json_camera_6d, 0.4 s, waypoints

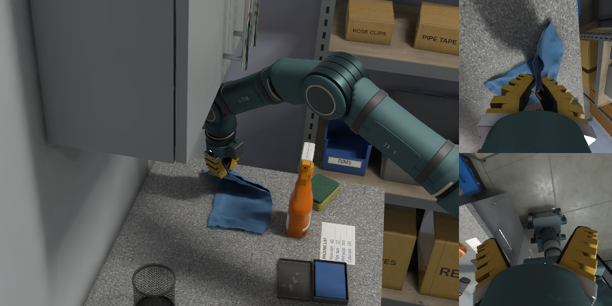R 674 -23 1468, -5 81 59, 95 22 -22, 87. L -14 34 1612, 5 71 70, 68 -54 50, 1. Camera 1058, 5 -81 -59
{"right": {"position": [0.674, -0.023, 1.468], "rotation": [0.308, -0.547, 0.779, 0.950, 0.218, -0.222], "gripper": 0.087}, "left": {"position": [-0.014, 0.034, 1.612], "rotation": [-0.733, -0.449, 0.511, 0.678, -0.540, 0.498], "gripper": 0.001}}

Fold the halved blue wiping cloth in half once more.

{"right": {"position": [0.674, -0.023, 1.468], "rotation": [0.308, -0.547, 0.779, 0.950, 0.218, -0.222], "gripper": 0.087}, "left": {"position": [-0.014, 0.033, 1.612], "rotation": [-0.733, -0.449, 0.511, 0.678, -0.540, 0.498], "gripper": 0.001}}
